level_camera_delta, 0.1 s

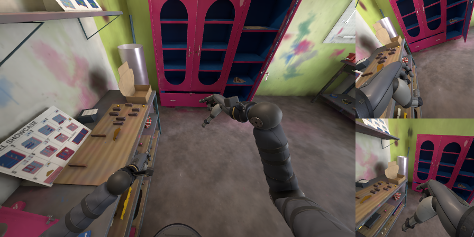R 105 316 384, -57 77 27, 0 -32 95, 71, tips 15 -13 123, 16 104 124, 7 43 74, -10 40 66, -22 39 60. L -138 589 286, 31 94 18, 15 14 -98, 23, tips 16 -21 107, 17 -73 108, 6 -43 75, -10 -40 67, -21 -39 60. Base. Camera 1571, 0 68 74, 100 0 0

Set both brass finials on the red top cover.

R500501504499500500499t500500500i500501500m500500499r500500500l500500500 L500501503500500500501t500500500i500500500m500500500r500500499l500501499 B520500500
